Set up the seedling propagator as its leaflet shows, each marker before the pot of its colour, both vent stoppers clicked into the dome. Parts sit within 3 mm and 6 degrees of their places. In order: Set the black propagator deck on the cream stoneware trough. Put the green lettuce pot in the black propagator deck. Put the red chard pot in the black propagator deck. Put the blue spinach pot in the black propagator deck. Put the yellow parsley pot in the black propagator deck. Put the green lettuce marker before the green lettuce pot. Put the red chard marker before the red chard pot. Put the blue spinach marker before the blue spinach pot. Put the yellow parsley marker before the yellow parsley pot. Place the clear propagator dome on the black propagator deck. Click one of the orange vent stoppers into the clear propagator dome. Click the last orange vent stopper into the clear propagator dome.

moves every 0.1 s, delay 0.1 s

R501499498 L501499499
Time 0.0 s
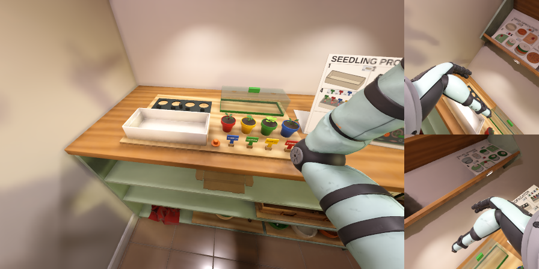C543 R566486330451508587585484549081t513490603i518589604m503590605e565559296 L451488289564521574576489437081t513510603i518411604m503411605e384506206

B503495496
L500498498 B509484486
R505500501 B516471474
B521462466
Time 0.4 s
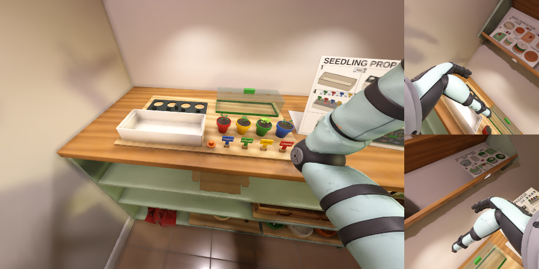C542 R566486330451508587585483549081t513490603i518589604m503590605e569560297 L452488290565520574576489436081t513510603i518411604m503411605e388505207

B523460464
B520466469
B513478480
hold
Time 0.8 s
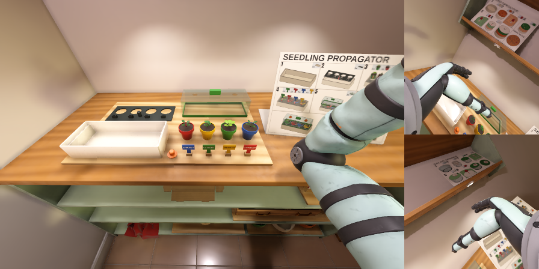C543 R565487329451508587585485550081t513490603i518589604m503590605e561558294 L451487289564522574577489437081t513510603i518411604m503411605e381506203

hold
hold
hold
hold
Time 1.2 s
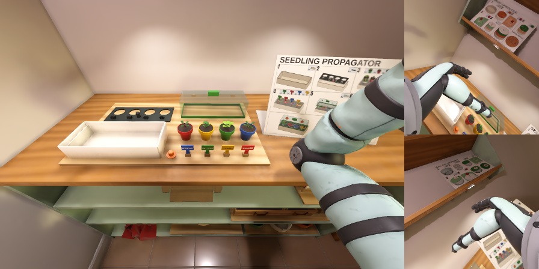C543 R566486330451508587585483549081t513490603i518589604m503590605e566559296 L451488289564521574576489436081t513510603i518411604m503411605e386506207

hold
hold
hold
hold
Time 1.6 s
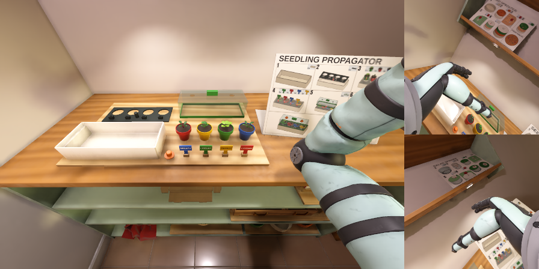C543 R566486330451508587585484549081t513490603i518589604m503590605e565559296 L451487289564521574576489437081t513510603i518411604m503411605e384506206

hold
R502498499 L502498499
R502493497e490496498 L501493498e501494497
R501486495501500500500e480489495 L500486496501500500500e502486493
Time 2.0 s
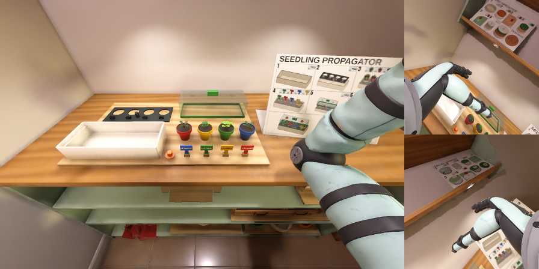C543 R566486330451508587585484549081t513490603i518589604m503590605e563558296 L451487289564521574576489436081t513510603i518411604m503411605e384506205

R499480494e479484491 L500481494e502477490
R499476495e482480489 L500478495e504472489
R501473497e483476489 L501473497e506469489
R502475499e487478490 L501475499e505471490
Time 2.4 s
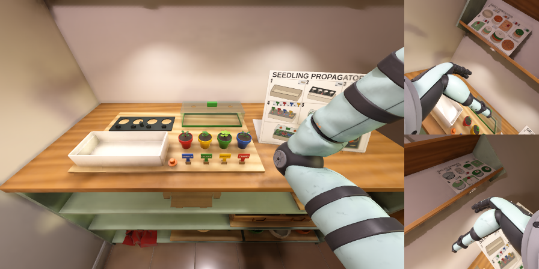C539 R566487335451507587585483550081t513490603i518589604m503590605e553559299 L451488295564520574576489436081t513510603i518411604m503411605e387506207

R501479500e491481490 L501479500e504473491
R501480500e493483490 L500480499e503474492
R501480499e493483490 L500479499e503473492
R501479499e493482490 L501478499e504472492
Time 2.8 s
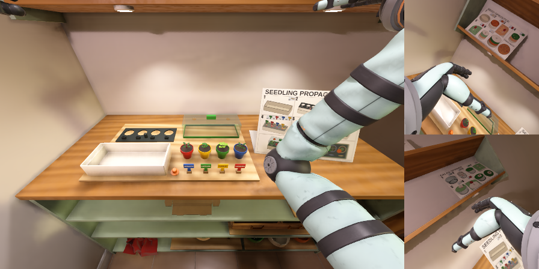C536 R566489342451507587585483549081t513490603i518589604m503590605e549563301 L451491302564520574576489436081t513510603i518411604m503411605e388507210

R501479499e493482490 L501479498e504473493
R501480499e494482491 L501479499e504473493
R501480500e494482491 L501480500e504474494
R501481500e494481491 L500481500e504474494
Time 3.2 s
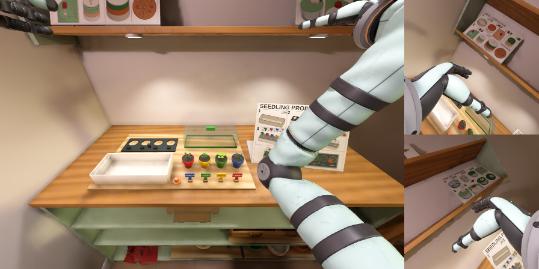C534 R566491348451507587585483549081t513490603i518589604m503590605e546563302 L451493307564520574576489436081t513510603i518411604m503411605e390504212

R501481500e493481491 L500480500e504474494
R501480500e492480491 L501480499e504474495
R501481500e492480491 L501481499e504474496
R501481500e491479491 L501480500e505474496
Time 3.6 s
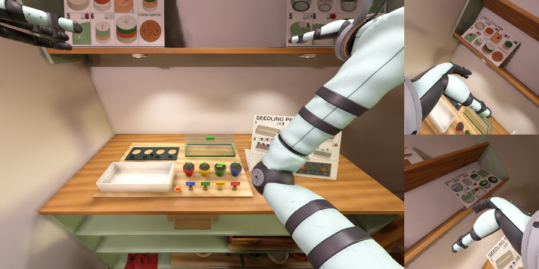C532 R566494354451507587585483549081t513490603i518589604m503590605e543565303 L451496313564520574576489436081t513510603i518411604m503411605e392504214

R501484500e489481491 L501482500e504475496
R501489501e489485491 L501488500e503478497
R501494501499500500500e489490494 L501494501499500500500e502487499
R501498500e494495498
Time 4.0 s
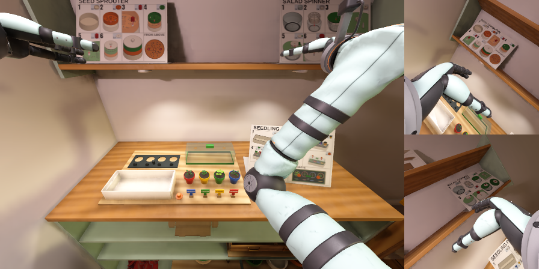C530 R565497358451508587585483550081t513490603i518589604m503590605e538566304 L451499317564521574576489437081t513510603i518411604m503411605e393503217

Re497499500
hold
hold
hold
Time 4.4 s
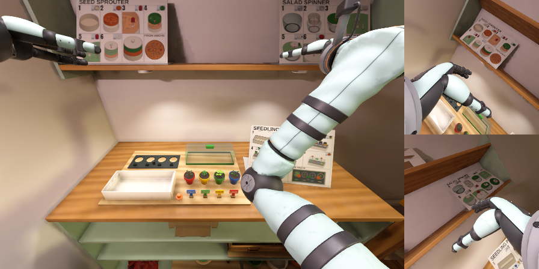C530 R565497358451508587585484550081t513490603i518589604m503590605e537565303 L451499317564521574576489437081t513510603i518411604m503411605e393503216

L501498497500500499500
L501500499499501494500
L502503502496503485500e493505505
L503506505493506474500e490508508
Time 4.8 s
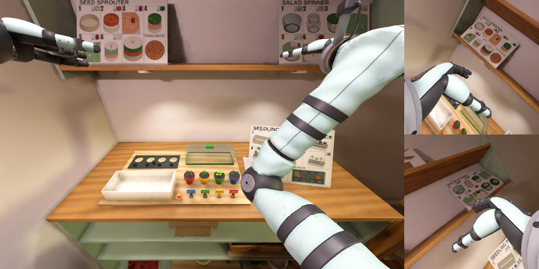C530 R565497358451508587585484550081t513490603i518589604m503590605e537565303 L451500318568516572573478435081t513510603i518411604m503411605e391504218

L502507507489507464500e485513511
L502507507486508454500e481518515
L501506508482509444500e478524518
L497505511478509436500e477529520
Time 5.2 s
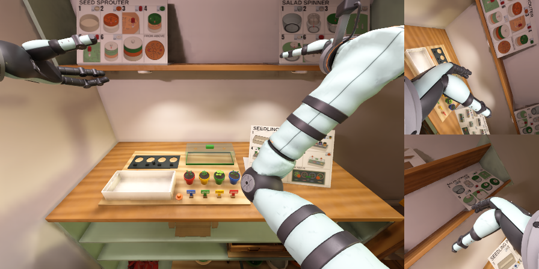C530 R565497358451508587585484550081t513490603i518589604m503590605e537565303 L452502322574477563529426439081t513510603i518411604m503410605e383512224

L492504514473508428500e477534523
L486504518468509421500e477540525
L478508522464509417500
L471514527461509413500
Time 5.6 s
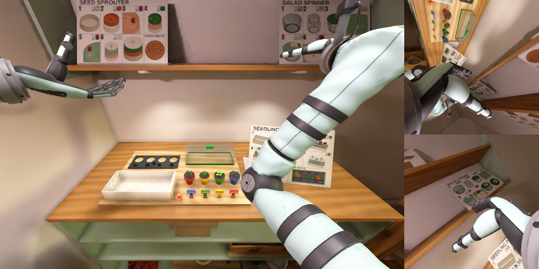C530 R565497358451508587585484550081t513490603i518589604m503590605e537565303 L444504331528444578426436481081t513510603i518411604m503410605e374529234

L465524532460509410500
L462537536460508409500e490556524
L462552537460507409500e495555522
L467565535462505412500e501555520
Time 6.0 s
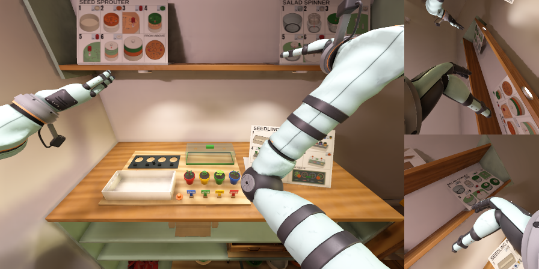C530 R566497358451508587585484550081t513490603i518589604m503590605e537565303 L425523348490497599422562494081t513510603i518411604m503410605e370553244

L475578531464501416500e505555518
L485586524466497422500e510552517
L494589516467493429500e512548513
L504586507469490437500e514542511
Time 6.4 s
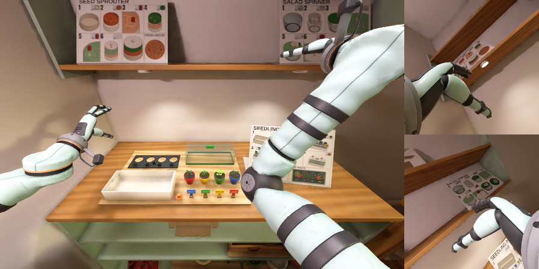C530 R566497358451508587585484550081t513490603i518589604m503590605e537565303 L418567359522549584539575446081t513510603i518411604m503410605e373576251

L512580499473489447500e515537509
L516570494476489457500e515532507
L517558491479489466500e514525506
L516545491483491475500e512519505
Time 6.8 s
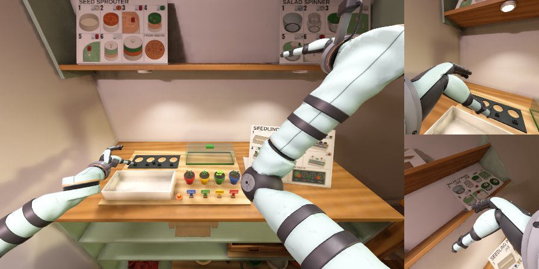C530 R566497358451508587585484550081t513490603i518589604m503590605e537565303 L425595357542555573577521440081t513510603i518411604m503410605e379590253

L513530492487494483500e509513504
L508516494492496491500e505507503
L504505497
hold
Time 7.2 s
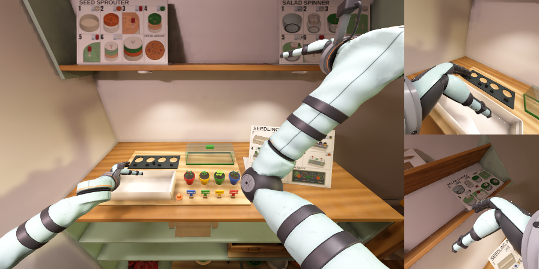C530 R565497358451508587585484550081t513490603i518589604m503590605e537565303 L428605355547556569583500444081t513510603i518411604m503410605e382595254

L501498499500500500500
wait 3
L501497499
L501495498
hold
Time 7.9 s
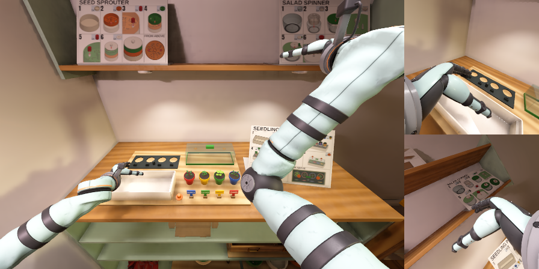C530 R565497358451508587585484550081t513490603i518589604m503590605e537565303 L428604355547556568583500444081t513510603i518411604m503410605e382594254

hold
L502498499
hold
R500500498t500502501i500498501m500497500 Lt500498501i500502501m500503500
R496508499499499499500t500508501i500492501m500492500e502510499 Lt500492501i500508501m500508500
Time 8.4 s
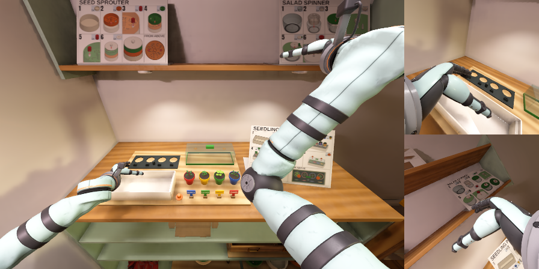C530 R565497358451508587585484550081t513490603i518589604m503590605e537566303 L429604355547556568583500444081t513510603i518411604m503410605e382594255

R490517500497497496500t500511501i500489501m500488500e508519499 Lt500489501i500511501m500512500
R483526502494495494500t500512500i500488500m500488500e513527498 Lt500488500i500512500m500512500
R477535503493493492500t500512500i500489500m500488500e517534496 L501498499t500488500i500511500m500512500
R474540503492492491500t500512500i500489500m500488500e520537494 Lt500488500i500511500m500512500
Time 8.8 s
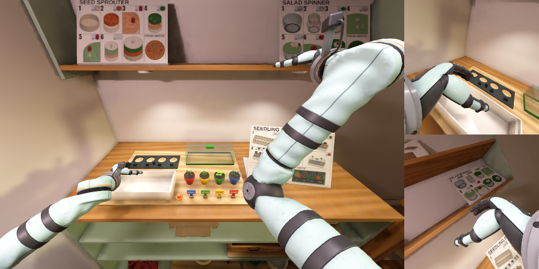C530 R559507359448517583581481555062t513502604i518576605m503577605e542577301 L429604355547556568583500444062t513498604i518424605m504423605e382594255

R473542503491492491500t500513500i500488500m500488500e522534493 Lt500487500i500512500m500512500
R473542503491492491500t500505500i500499500m500499500e525532491 Lt500495500i500501500m500501500
R473542503491491491500t501515498i500492499m500496499e528529491 Lt501485498i500508499m500503499
R473542503491491491500t500502500i500496500m500496500e531524491 Lt500498500i500504500m500504500
